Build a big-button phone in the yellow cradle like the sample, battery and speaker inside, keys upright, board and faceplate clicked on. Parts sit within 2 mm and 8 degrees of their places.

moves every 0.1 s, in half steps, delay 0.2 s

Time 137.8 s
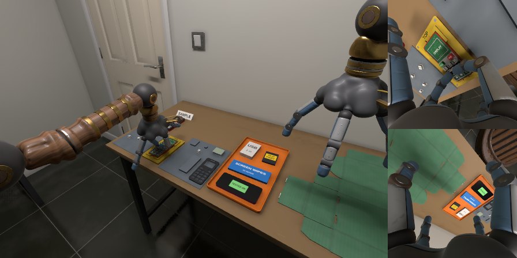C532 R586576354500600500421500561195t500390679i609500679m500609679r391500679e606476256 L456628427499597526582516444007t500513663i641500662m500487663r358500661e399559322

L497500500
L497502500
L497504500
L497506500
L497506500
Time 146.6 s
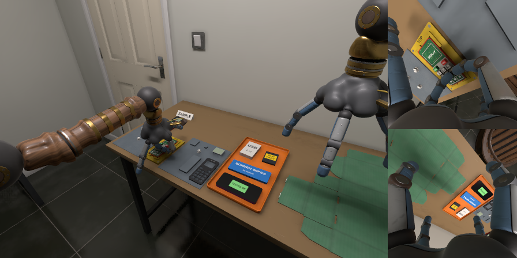C532 R586576354500600500421500561195t500390679i609500679m500609679r391500679e606476256 L460630424499597526583515447007t500513663i642500661m500487663r359500661e398559322

Lt500501500m500499500
Lt500502500m500498500
Lt500503500m500497500
Lt500503500i502500498m500496500r498500498
Li503500497r497500498
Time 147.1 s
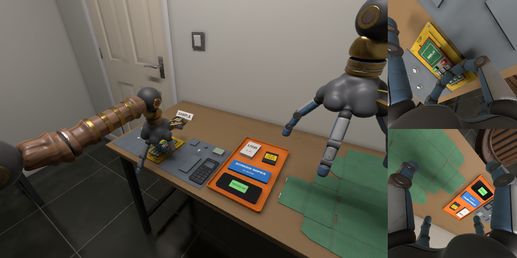C532 R586576354500600500421500561195t500390679i609500679m500609679r391500679e606476256 L460630424499597526583515447009t500515663i642500661m500486663r359500661e398559322

Li504500497r496500497
hold
hold
L512486501498518503500t500501500m500499500
L528474502494538508500
L547480504491558513500
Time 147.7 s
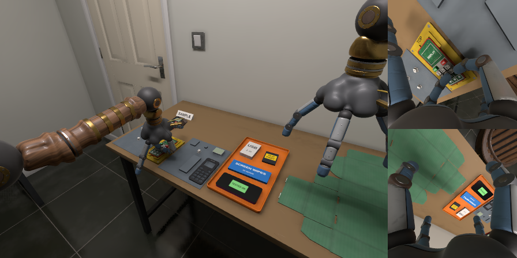C532 R586576354500600500421500561195t500390679i609500679m500609679r391500679e606476256 L460630424499597526583515447015t500517663i646500658m500482663r355500658e398559322

L559494503488574516500
L565500505487580518500
L565500505487582515500
L567498503486584512500
L564498504486584510500
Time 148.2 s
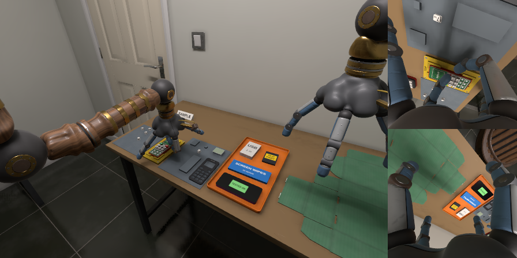C532 R586576354500600500421500562195t500390679i609500679m500609679r391500679e606476256 L471627424499598519546517413017t500518663i646500658m500482663r355500658e408559331

L564498504487582508500
L563500505488580506500
L558500505488574504500
L547498504489562502500
L528498502494538501500
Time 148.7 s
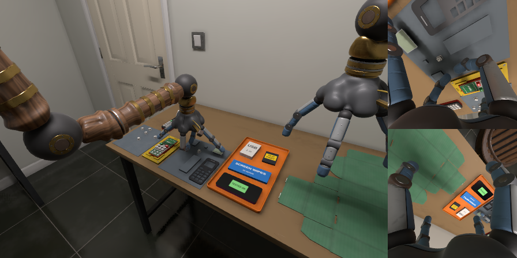C532 R586576354500600500421500562195t500390679i609500679m500609679r391500679e606476255 L492627425498600507460505408017t500518663i646500658m500482663r355500658e422556344

L509498501498514499500
hold
L497498498
L497500498500500500500
hold
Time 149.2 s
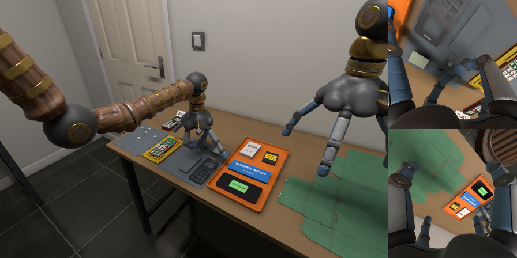C532 R586576354500600500421500561195t500390679i609500679m500609679r391500679e606476255 L499627426498600502434500425017t500518663i646500658m500482663r355500658e427553350

L500502500
L502516497
L505530493
L503530492
L501522496
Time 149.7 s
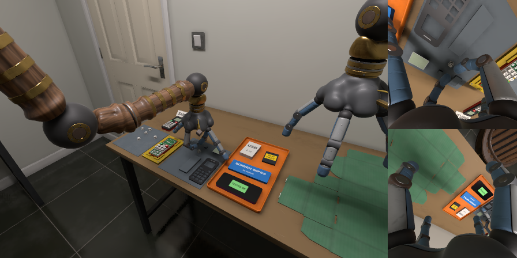C532 R586576354500600500421500562195t500390679i609500679m500609679r391500679e606476255 L500629425498600502434500425017t500518663i646500658m500482663r355500658e427553350

L498512499
hold
hold
Lt500498500m500503500
Lt500495500m500505500
hold
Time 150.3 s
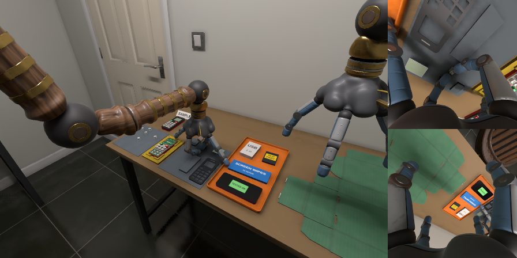C532 R586576354500600500421500561195t500390679i609500679m500609679r391500679e606476255 L500635425498600502434500425017t500518663i646500658m500482663r355500658e428553350

Lt500495500m500505500
Lt500495500m500505500
Lt500501500m500501500
Lt500500499m500501498r501500501
Li499500501r502500502
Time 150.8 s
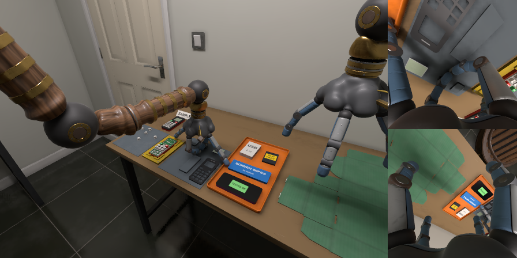C532 R586576354500600500421500561195t500390679i609500679m500609679r391500679e606476255 L500634425498600502434500425006t500513664i646500658m500487664r355500658e428553350

Li498500502r503500503
hold
hold
L496472499500502500500
L488450499502508501500
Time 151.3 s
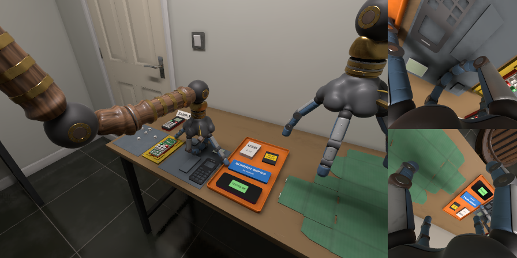C532 R586576354500600500421500561195t500390679i609500679m500609679r391500679e606476255 L501635425498600502434500425007t500513663i645500658m500487663r357500660e428553350

L458456500504532501500
L427476499509556501500t500499499
L411490501512570504500
L406498502513576506500
L403502502513578509500
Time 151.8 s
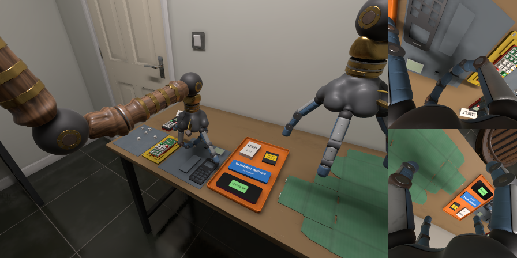C532 R586576354500600500421500561195t500390679i609500679m500609679r391500679e606476255 L492626425499600506418502442007t500513663i644500659m500487663r358500661e421556345

L403502502515578510500
L404500500514576512500
L404500500514574515500m500501500
L411504501514570515500
L424512500512560514500
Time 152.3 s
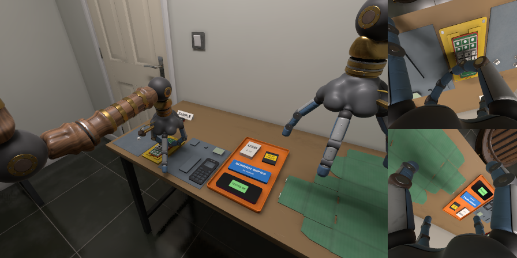C532 R586576354500600500421500561195t500390679i609500679m500609679r391500679e606476255 L467626426500598519401498512007t500513663i644500660m500487663r358500661e405559328

L446514501509542511500
L474510501505518506500
L494506501
hold
hold
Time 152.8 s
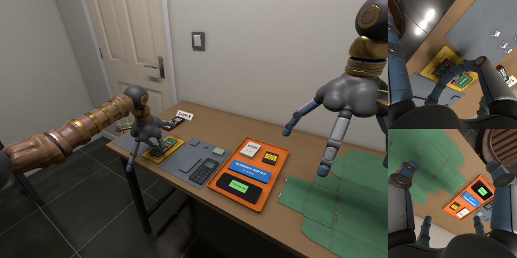C532 R586576354500600500421500562195t500390679i609500679m500609679r391500679e606476256 L450628426501596527418485555007t500513663i644500660m500487663r358500661e396559317

hold
L497502498500498500500
L497506498500496500500
L497506500
L497504500
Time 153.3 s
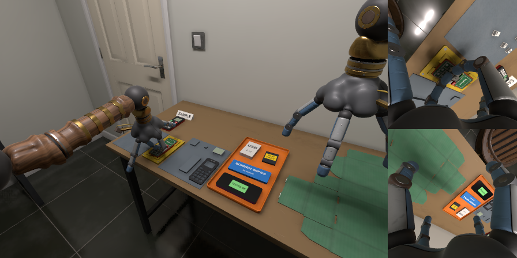C532 R586576354500600500421500561195t500390679i609500679m500609679r391500679e606476256 L450629426500596528417485554007t500513663i644500660m500487663r358500661e396559317

hold
hold
L498500496
L499500494
L499500494
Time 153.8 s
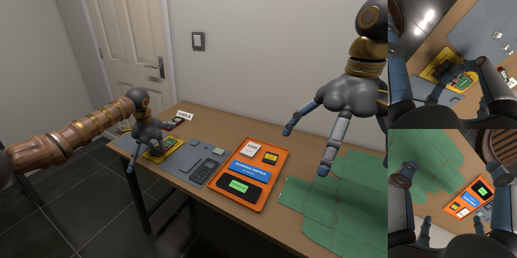C532 R586576354500600500421500561195t500390679i609500679m500609679r391500679e606476256 L450630426500596528416485553007t500513663i644500660m500487663r358500661e396559318

hold
Lm500501500
Lt500501500m500499500
Lt500502500m500498500
L497500500t500503500m500497500
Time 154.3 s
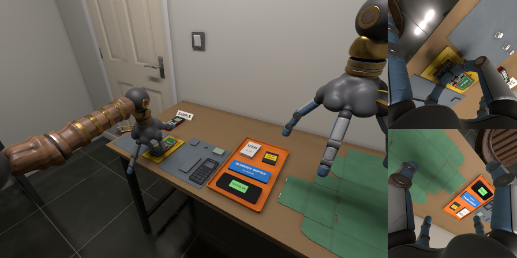C532 R586576354500600500421500561195t500390679i609500679m500609679r391500679e606476256 L450630425500596528416485553007t500513663i644500660m500487663r358500661e396559317

Lt500503500i501500499m500496500r498500499
Lr497500498
Li502500498
Lr498500498
Li503500497
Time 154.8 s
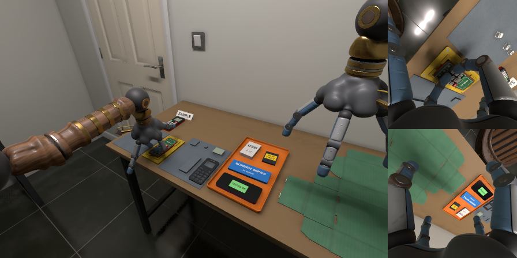C532 R586576354500600500421500562195t500390679i609500679m500609679r391500679e606476256 L450630426500596528417485553014t500517663i643500660m500483663r356500660e396559317

hold
Li504500497
Li504500496
L496498502498500499500t500502500i502500498
L489486519497500498500
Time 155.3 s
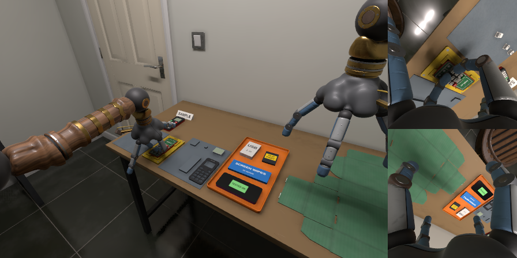C532 R586576354500600500421500561195t500390679i609500679m500609679r391500679e606476256 L450630426500596528416485553015t500517663i645500659m500482663r355500658e396559317

L478476541494500498500t500501500
L464482575488498499500
L449494603484496501500
L444500617483498500500
L442500616483498500500
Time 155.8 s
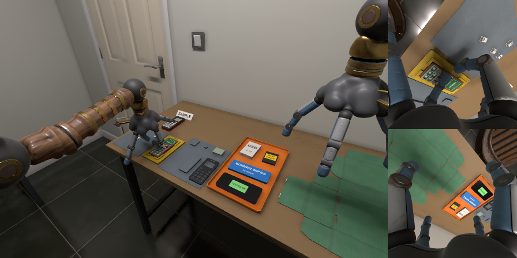C532 R586576354500600500421500562195t500390679i609500679m500609679r391500679e606476256 L445627438500598521416489553017t500518663i646500658m500482663r355500658e400559324

L443498614483496500500
L444498610484496501500
L449496599487498501500
L457496585490498500500
L472498554494498501500
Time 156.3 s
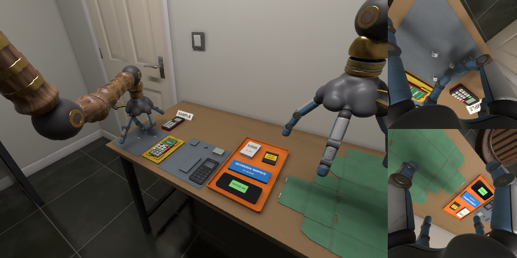C532 R586576354500600500421500562195t500390679i609500679m500609679r391500679e606476255 L430628468501600504415498552017t500518662i646500658m500482663r355500658e414553358

L488498521499500502500
hold
hold
hold
hold
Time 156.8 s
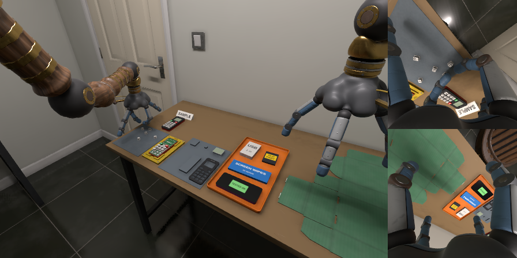C532 R586576354500600500421500561195t500390679i609500679m500609679r391500679e606476255 L425628478500600500415501552017t500518662i646500658m500482663r355500658e417546375

hold
hold
L495516494
L493532490
L494532491
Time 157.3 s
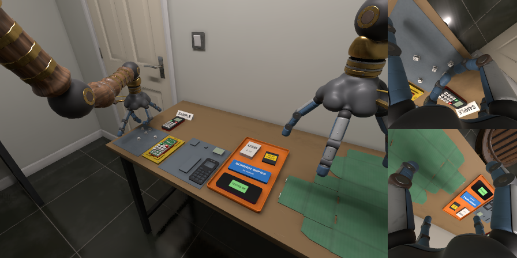C532 R586576354500600500421500561195t500390679i609500679m500609679r391500679e606476255 L425628478500600500415500552017t500518662i646500658m500482663r355500658e417547374

L496522495
L498512496
hold
hold
Lt500498500m500503499
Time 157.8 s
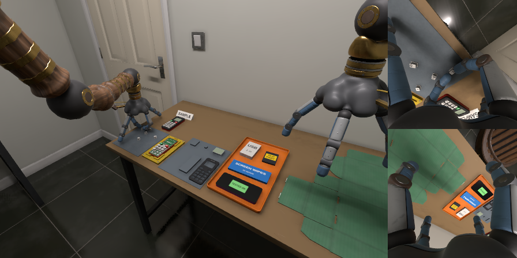C532 R586576354500600500421500561195t500390679i609500679m500609679r391500679e606476255 L424635477500600500415500552017t500518662i646500658m500482663r355500658e416547374

Lt500495500m500506499
Lm500505500
Lt500495500m500505500
Lt500495500m500505500
Lt500500499m500501499
Lt500500499i498500502r502500501
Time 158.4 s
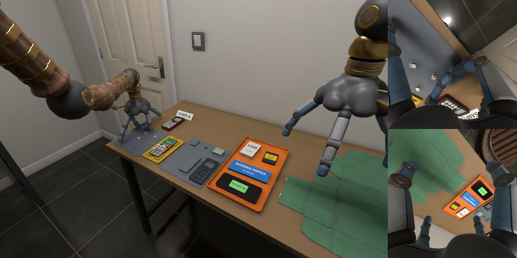C532 R586576354500600500421500561195t500390679i609500679m500609679r391500679e606476255 L424635477500600500415500552006t500513663i646500658m500487663r355500658e416547374

L498502499i497500503r503500502
Lr503500502
hold
hold
L500472497
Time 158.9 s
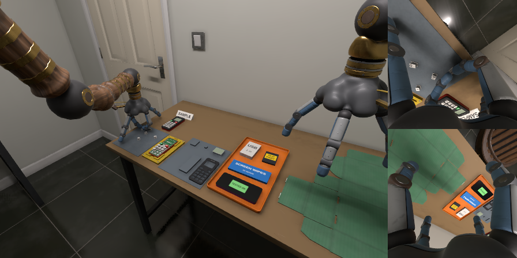C532 R586576354500600500421500561195t500390679i609500679m500609679r391500679e606476255 L424635477500600500415500552007t500513663i643500660m500487663r358500660e416547374

L503450490
L521456461504502501500i500500499r500500501
L539476427509504501500
L553490401512504501500r501500501
L560496388514502500500r500500499
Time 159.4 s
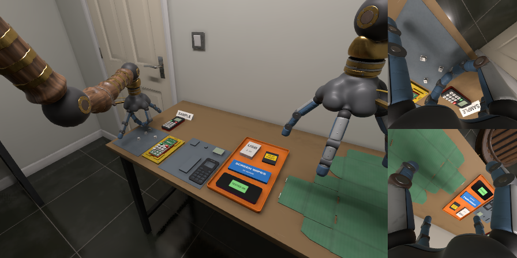C532 R586576354500600500421500561195t500390679i609500679m500609679r391500679e606476255 L427627471500600503415498553007t500514663i641500662m500487663r357500660e416550368

L563500383516502499500t500499499r499500499
L563502383516504499500r500500499
L562502385514504500500r501500501
L562504389514504500500
L552510407510504500500
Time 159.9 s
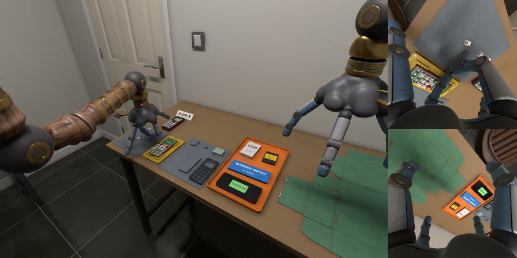C532 R586576354500600500421500562195t500390679i609500679m500609679r391500679e606476255 L444626442499598518416489554007t500513663i638500665m500487663r358500661e406558335

L537514431507502500500
L519512462504502498500
L504510488
hold
hold
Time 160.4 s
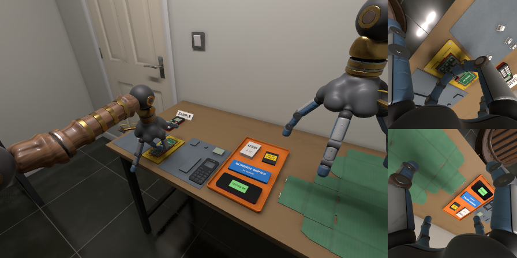C532 R586576354500600500421500562195t500390679i609500679m500609679r391500679e606476256 L454628424499597526418484555007t500513663i638500665m500487663r359500661e397559319

hold
hold
L497502500500498500500
L497506500
L497506500500498500500
L497504498
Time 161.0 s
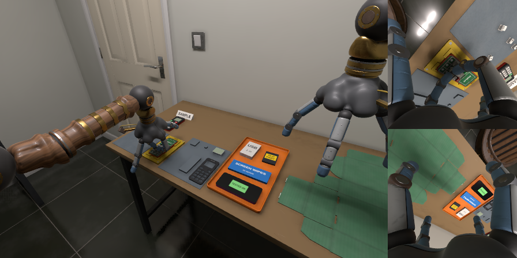C532 R586576354500600500421500561195t500390679i609500679m500609679r391500679e606476256 L454629424499597526417485554007t500513663i638500665m500487663r359500661e397559319

L497502498
hold
L498500496
L499500494
hold
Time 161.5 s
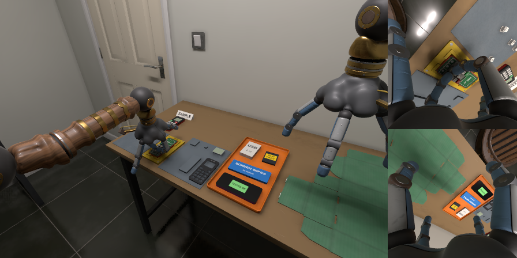C532 R586576354500600500421500561195t500390679i609500679m500609679r391500679e606476256 L454630424499597526417485554007t500513663i638500665m500487663r359500661e397559319

L498500499i505500496m500501500
Li502500499
Lt500501500i499500500m500499500
Lt500502500i498500501m500498500
Lt500503500i498500502m500497500
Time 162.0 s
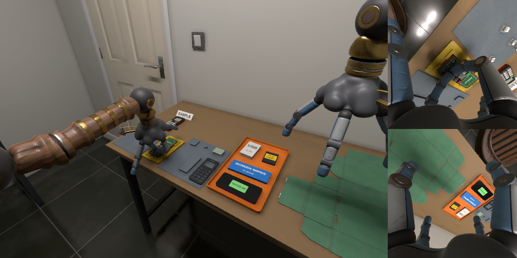C532 R586576354500600500421500561195t500390679i609500679m500609679r391500679e606476256 L454630423499597526417485554007t500513663i639500664m500487663r359500661e397559318

Lt500503500i503500498m500496500r498500498
Li506500495r497500497
Li507500494r496500497
hold
Li503500497
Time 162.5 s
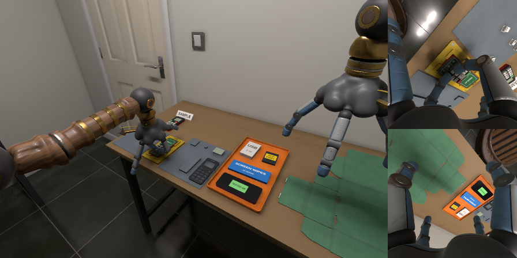C532 R586576354500600500421500561195t500390679i609500679m500609679r391500679e606476256 L454630423499597526417485554014t500517663i640500663m500483663r357500660e397559318

Li502500498
hold
hold
L491486513498496499500t500501500m500499500
L481474533495492497500r500500499
L468482563489486495500
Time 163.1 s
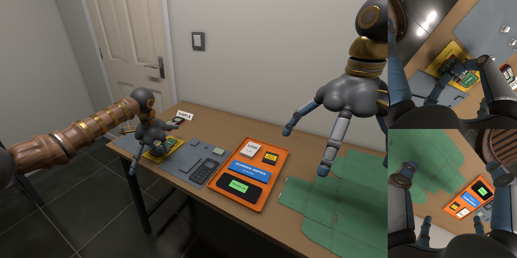C532 R586576354500600500421500561195t500390679i609500679m500609679r391500679e606476256 L454630423499597526417485554015t500517663i646500658m500483663r354500658e397559318

L453496587483480496500r499500499
L448500601483476496500r497500497
L447500602483476496500r497500497
L447498602485476497500r495500496
L448496598484476498500
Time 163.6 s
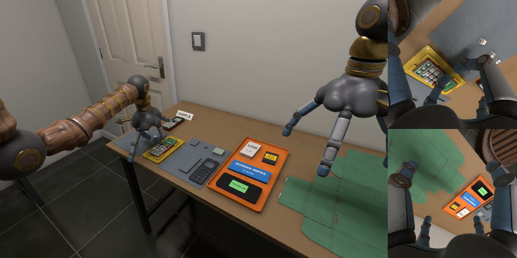C532 R586576354500600500421500562195t500390679i609500679m500609679r391500679e606476256 L445627441499599515409493542017t500518663i646500658m500482663r358500661e406559334

L454498585486478500500r495500496
L463498569490482500500
L477498540
L490498515500496500500
hold
